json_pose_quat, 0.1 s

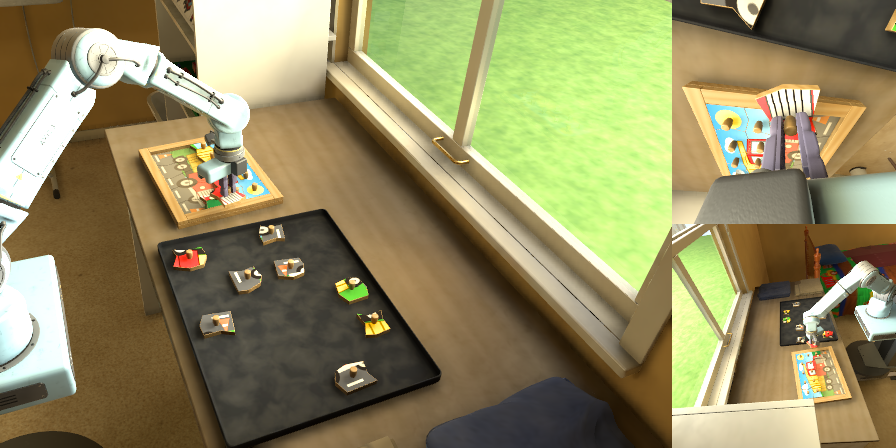R 583 267 849, 0 0 -100, -91 -41 0, 13. Base. Camera 254 -912 1689, 37 70 -61, 91 -41 7
{"arm": {"position": [0.583, 0.267, 0.849], "rotation": [0.002, -0.839, 0.544, 0.001], "gripper": 0.013}, "base": [0.000, 0.000, 0.000]}

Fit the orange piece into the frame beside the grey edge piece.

{"arm": {"position": [0.575, 0.317, 0.847], "rotation": [0.002, -0.796, 0.606, 0.001], "gripper": 0.009}}
